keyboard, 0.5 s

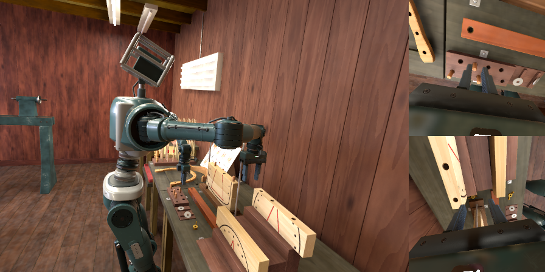R 234 352 925, 0 100 0, -93 0 -38, 50. L -85 554 1298, 0 100 0, 35 0 -93, 22. Base. Camera 653, 2 19 98, 100 -8 0

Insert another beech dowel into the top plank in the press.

R> d66 r1 s23 e5 L> a13 f15 s2
